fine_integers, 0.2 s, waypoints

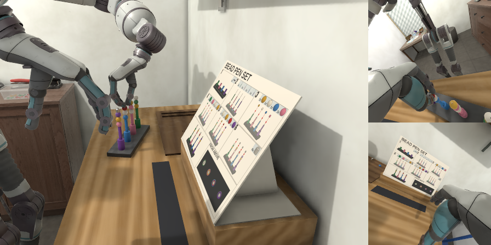R 489 -348 288, 0 0 -100, 100 0 0, 119, tips 21 -14 152, 30 130 154, 6 130 155. L 486 141 177, 1 -1 -100, 80 60 0, 1, tips 21 -47 152, 34 -67 154, 8 -70 154. Base. Camera 720 -845 482, -1 93 -37, 100 1 -1
48882,-34826,28801,22223,22199,-93,11900,2129,-1360,15190,2993,12960,15360,574,13026,15451,48576,14070,17719,14046,27959,-144,91,2148,-4702,15203,3391,-6672,15398,830,-6992,15363,0,0,0

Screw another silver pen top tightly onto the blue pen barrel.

48870,-34851,28837,22224,22202,-64,11900,2124,-1353,15192,2996,12954,15362,572,13023,15453,48600,13902,17719,20057,24181,33,0,2168,-5560,14924,3268,-6207,15226,824,-6645,15217,14,-1,1
